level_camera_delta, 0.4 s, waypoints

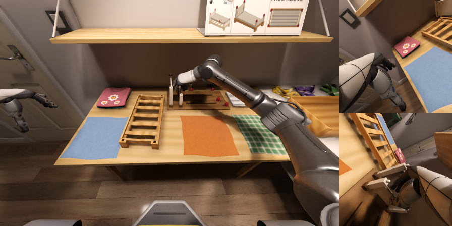R 71 392 590, -8 88 46, -100 -6 -5, 22, tips 15 32 134, 25 70 136, 6 70 135, -11 70 132. L -494 316 297, 0 100 0, 0 0 -100, 104, tips 9 10 133, 25 -112 135, 6 -113 135, -11 -113 131. Base. Head 0 45. Camera 1276, 0 71 70, 100 0 0

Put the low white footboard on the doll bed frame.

R499533516500500500501t500500500i500500500m500500500r500500500 L500500500500500500500 B500500500
